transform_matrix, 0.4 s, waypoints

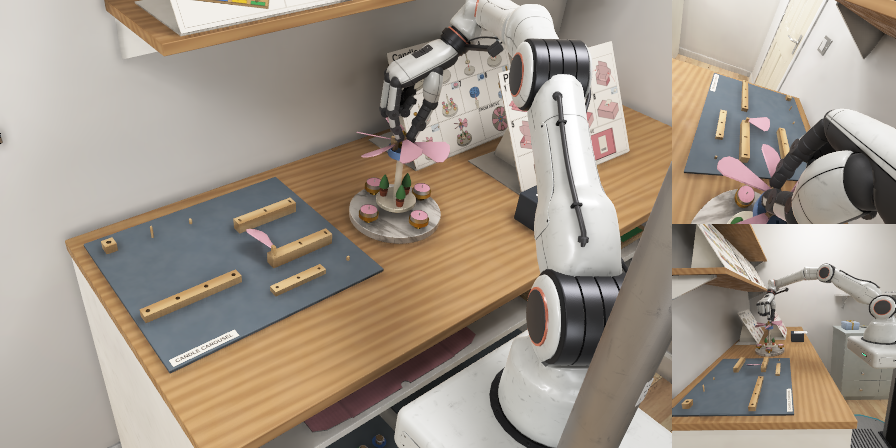R 664 -245 228, -9 14 -99, 44 89 9, 0, tips 30 57 176, 30 81 178, 9 62 106, -14 57 93, -31 55 85. Base. Camera -215 617 898, 63 -49 -60, -59 -80 4
matrix: -0.891 0.445 -0.086 0.664 0.431 0.891 0.140 -0.245 0.139 0.087 -0.986 0.228; gripper: 0.000; thumb: 0.030 0.057 0.176; index: 0.030 0.081 0.178; middle: 0.009 0.062 0.106; ring: -0.014 0.057 0.093; little: -0.031 0.055 0.085
base: 0.000 0.000 0.000

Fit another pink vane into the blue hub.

matrix: -0.892 0.444 -0.092 0.664 0.429 0.892 0.142 -0.246 0.145 0.087 -0.986 0.223; thumb: 0.031 0.063 0.174; index: 0.030 0.076 0.176; little: -0.030 0.055 0.085
